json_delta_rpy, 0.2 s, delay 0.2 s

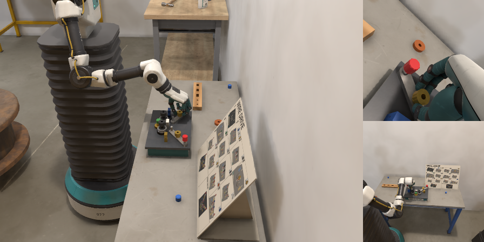R 477 -348 886, 1 -1 -100, 100 10 1, 19, tips 14 30 124, 23 63 125, 6 64 124, -10 40 62, -21 40 56. Base. Camera 548 -1588 1696, -4 82 -57, 100 5 0

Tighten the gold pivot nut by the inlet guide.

{"arm": {"position": {"x": 0.4, "y": 0.1, "z": 0.0}, "rotation": {"roll": 0.1, "pitch": -0.3, "yaw": -23.1}, "grip": 0.03, "thumb": {"thumb_x": -0.4, "thumb_y": 0.1, "thumb_z": 0.1}, "middle": {"middle_x": -0.4, "middle_y": -1.1, "middle_z": -0.8}, "ring": {"ring_x": 0.1, "ring_y": 1.1, "ring_z": -2.6}, "little": {"little_x": 0.1, "little_y": 0.2, "little_z": -1.4}}}
